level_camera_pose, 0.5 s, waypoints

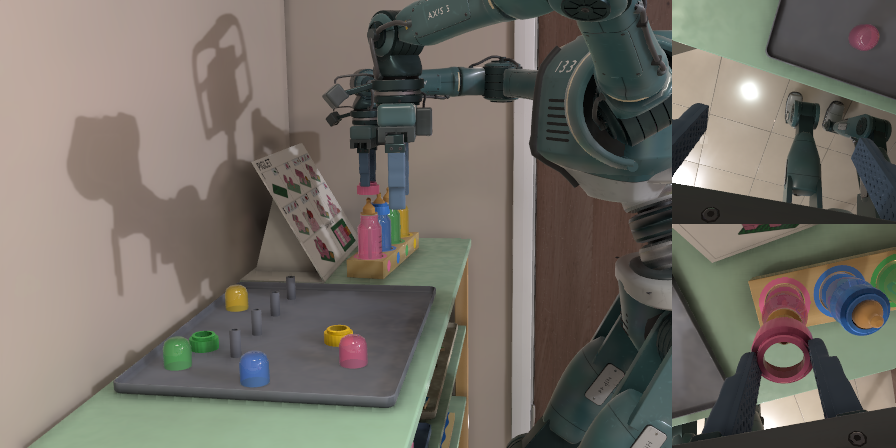R 62 254 1860, 0 100 0, 30 0 95, 38. L 80 175 1140, 0 100 0, 12 0 99, 110. Base. Camera 468, -1 19 98, 100 3 0
R516564715500600500530500595038 L520544535500600500512500599110 B500500500

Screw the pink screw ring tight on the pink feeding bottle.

R516574715500600500530500595030
